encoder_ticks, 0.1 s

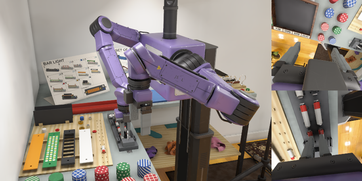R joints 118 -10 46 119 -71 -42 39, 278 19 871, 0 0 -100, -100 9 0, 18. L joints 153 102 51 124 -17 -157 95, 350 422 1132, 0 0 -100, 0 -100 0, 94. Torso joints 817. Base. Camera 613 1154 1540, -30 -88 -36, -94 33 -1
3394,1936,2574,3400,1245,1570,2487,18,3794,3203,2632,3458,1851,265,3133,94,817,0,0,2048

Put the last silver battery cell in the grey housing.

3403,1949,2582,3403,1256,1565,2474,24,3794,3204,2633,3459,1851,264,3133,94,817,0,0,2048
